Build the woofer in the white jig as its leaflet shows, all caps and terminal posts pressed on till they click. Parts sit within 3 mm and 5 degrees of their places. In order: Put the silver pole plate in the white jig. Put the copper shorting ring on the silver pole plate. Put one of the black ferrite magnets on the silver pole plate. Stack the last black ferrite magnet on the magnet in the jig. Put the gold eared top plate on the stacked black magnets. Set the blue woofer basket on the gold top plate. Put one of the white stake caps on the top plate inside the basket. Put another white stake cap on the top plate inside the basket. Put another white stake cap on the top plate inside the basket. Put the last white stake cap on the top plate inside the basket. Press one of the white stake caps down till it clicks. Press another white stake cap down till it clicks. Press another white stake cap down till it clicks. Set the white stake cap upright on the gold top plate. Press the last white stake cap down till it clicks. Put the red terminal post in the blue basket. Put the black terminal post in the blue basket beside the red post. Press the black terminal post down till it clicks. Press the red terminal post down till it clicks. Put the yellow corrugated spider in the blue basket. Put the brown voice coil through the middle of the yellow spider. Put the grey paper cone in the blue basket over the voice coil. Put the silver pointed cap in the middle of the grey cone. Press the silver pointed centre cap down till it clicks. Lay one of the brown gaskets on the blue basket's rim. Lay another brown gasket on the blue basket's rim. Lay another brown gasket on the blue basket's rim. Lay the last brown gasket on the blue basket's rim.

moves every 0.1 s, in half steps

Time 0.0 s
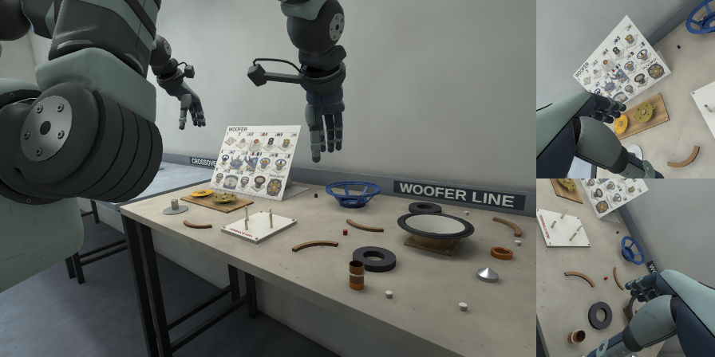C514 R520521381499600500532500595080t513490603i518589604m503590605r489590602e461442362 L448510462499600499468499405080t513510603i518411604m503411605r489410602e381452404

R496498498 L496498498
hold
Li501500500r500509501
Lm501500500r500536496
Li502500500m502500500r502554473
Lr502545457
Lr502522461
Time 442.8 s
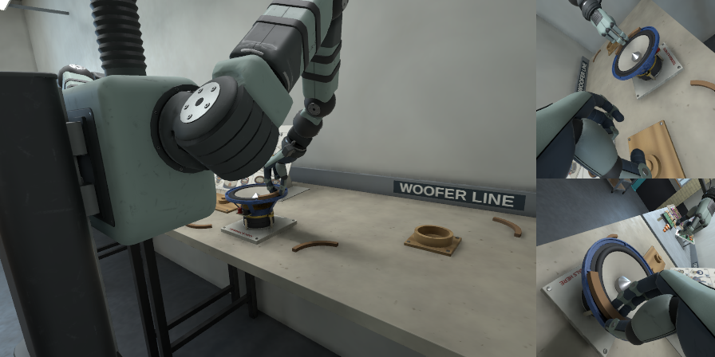C514 R501557450499600500423499563012t512525605i521549606m505550605r492536547e523458388 L438544509500600500408500539027t513488591i513434592m505463562r491466555e369476474

R504498491t500495500i500508500m500507500r500499504 L485510508
R507498490t500499500i500508500r500498505
R507498490i499503500r500499505
R507500490r500499504
Ri500499500r500500503
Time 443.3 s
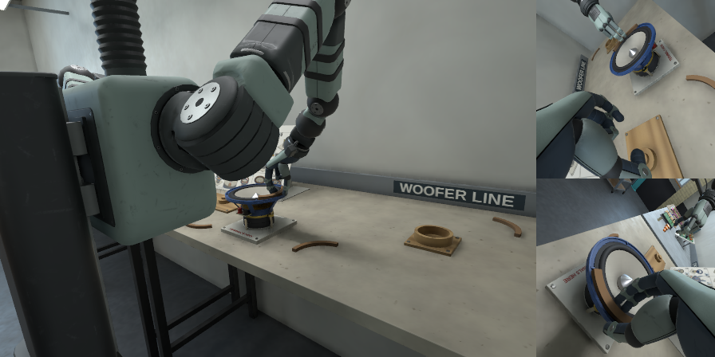C514 R502557449499600500423499563023t512521605i520558606m505557606r492534553e524458387 L436546510500600500408500539027t513488591i513434592m505463562r491466555e369476474

R502498496
R499494497
R498490499
R496480498
R500472496503502499500
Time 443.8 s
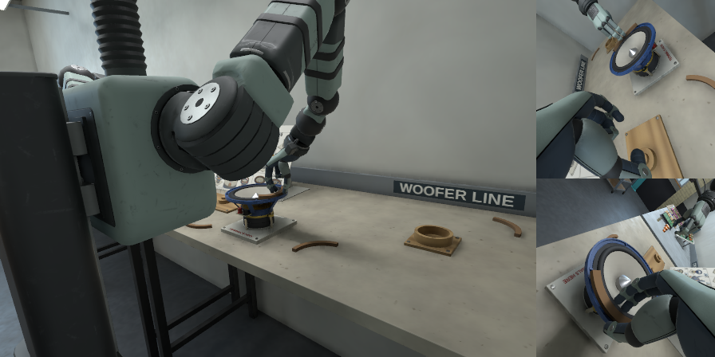C514 R502555449499600499423499563022t512522605i520557606m505557606r492534555e524456386 L436546510500600500408500539027t513488591i513434592m505463562r491466555e369476474

R505466489503508499500
R513470482500516500500
R521486475500524500500
R527506466500530500500
R532526462500536500500 L502498496
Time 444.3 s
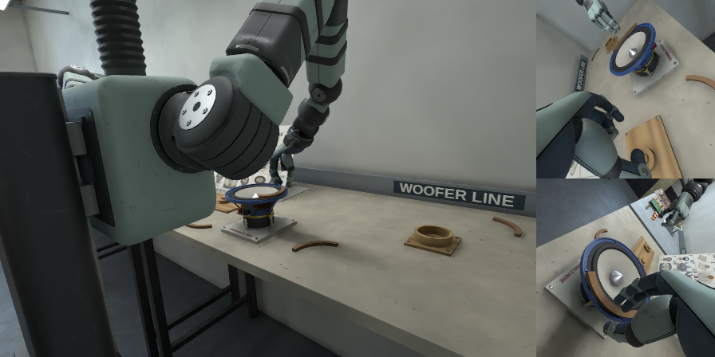C514 R506550444499600500434499575022t512522605i520557606m505557606r492534555e523451379 L436546510500600500408500539027t513488591i513434592m505463562r491466555e369476474

R534538461500538500500
R535548459500540500500
R535554459500540500500
R532560460500538500500
R532564462501536498500e539538506
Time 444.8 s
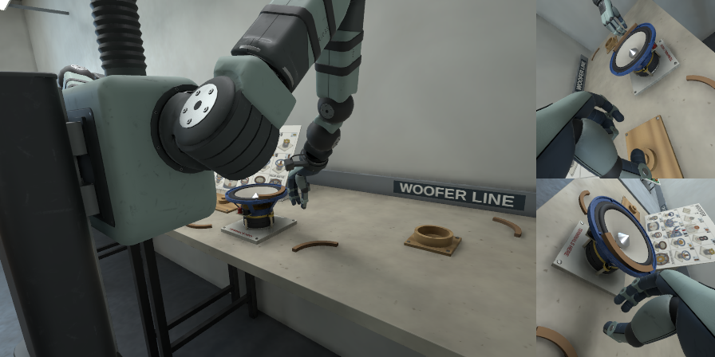C514 R515563434499600500465500594022t512522605i520557606m505557606r492534555e530455377 L436546510500600500408500539027t513488591i513434592m505463562r491466555e369476474

R530564466501534498500e540542508
R525560470500528500500e533544514
R518552477500520500500
R510542485500512500500
R504524491500506500500
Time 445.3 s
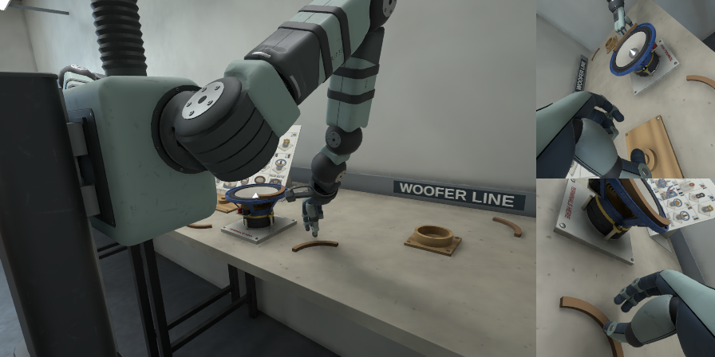C514 R521578428500600500486500599022t512522605i520557606m505557606r492534555e538465380 L436546510500600500408500539027t513488591i513434592m505463562r491466555e369476474

R502508496
hold
hold
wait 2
R501502498
R500506500
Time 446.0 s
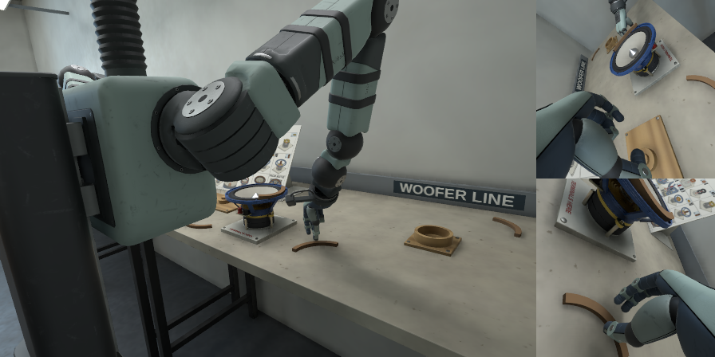C514 R521580428500600500487500599022t512522605i520557606m505557606r492534555e539467380 L436546510500600500408500539027t513488591i513434592m505463562r491466555e369476474

R500510500
R499510502
R500510500
R500510500
R501510498
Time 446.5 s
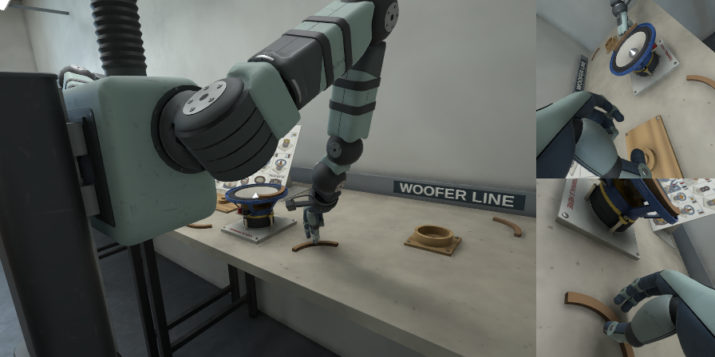C514 R521582429500600500487500599022t512522605i520557606m505557606r492534555e539469382 L436546510500600500408500539027t513488591i513434592m505463562r491466555e369476474

R501510498
R501510498
R501508498
R499506497
R499506497
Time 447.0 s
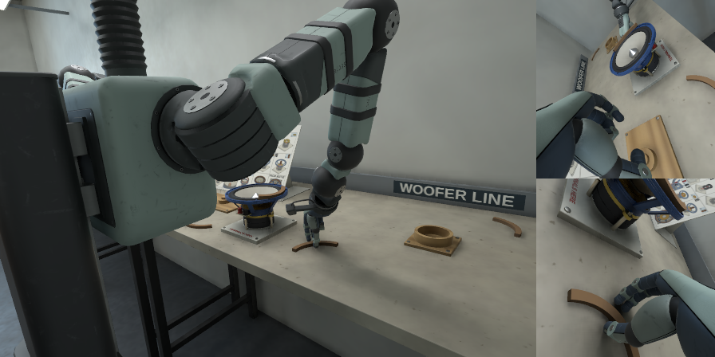C514 R521585429500600500487500599022t512522605i520557606m505557606r492534555e540472383 L436546510500600500408500539027t513488591i513434592m505463562r491466555e369476474

R499506497
R499506497
R500500496
hold
R501500498
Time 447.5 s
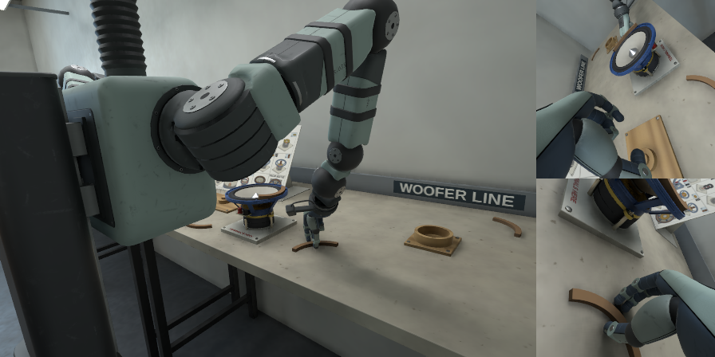C514 R521585429500600500487500599022t512522605i520557606m505557606r492534555e540472383 L436546510500600500408500539027t513488591i513434592m505463562r491466555e369476474

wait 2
Rt500501499
R499500497500498500500
R500498496
R500498496501498498500t500504500i500496500m500496500
R500498496501498498500i500494500m500494500
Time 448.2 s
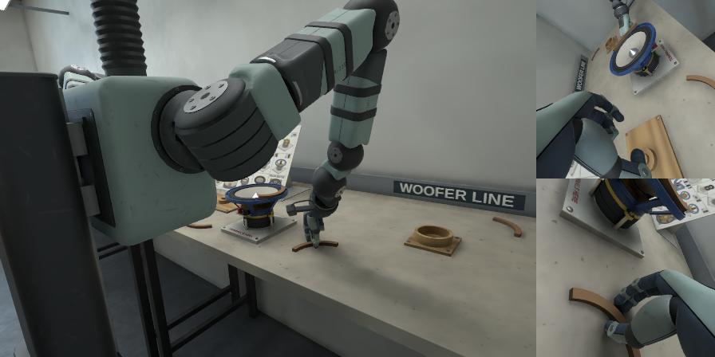C514 R521585429500600500486500599020t513523604i520556606m505556606r492534555e540472383 L436546510500600500408500539027t513488591i513434592m505463562r491466555e369476474

Ri500494500
Rt500504500i500493499m500494499
Rt500504500i500493499m500494499
Rt500504500m500495500
Rt500499500i499500500m500496500
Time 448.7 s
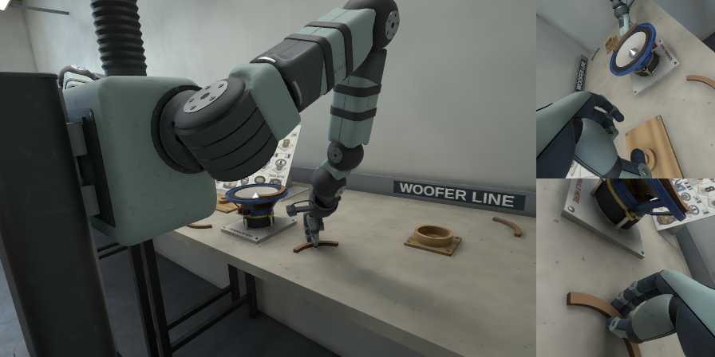C514 R521585429501600500485500599007t513527605i521547605m505548605r492534555e540472383 L436546510500600500408500539027t513488591i513434592m505463562r491466555e369476474

Rt500504499i499499500m500500499
Rt501509497i499497499m500498498r500500498
Rt501512496i499495498m500498498
R499494497t501510497m500496498r500500497
R499480497i499494498m500495498
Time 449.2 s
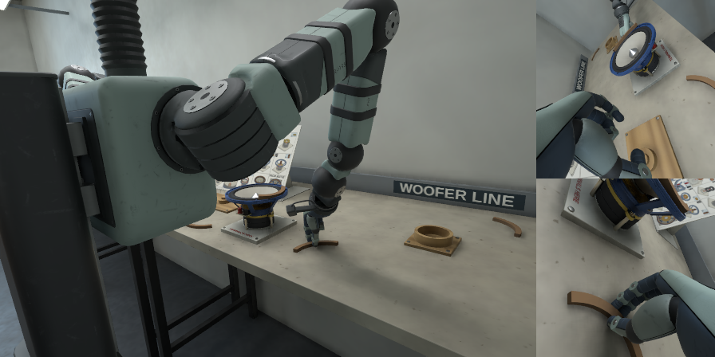C514 R521585429501600500485500599006t513529604i520547605m505548605r492534553e540471383 L436546510500600500408500539027t513488591i513434592m505463562r491466555e369476474

R498464499r500500498
R497448501r500500498
R491436505500496500500r500500498
R482422514500494500500
R474416523499490502500r500500498
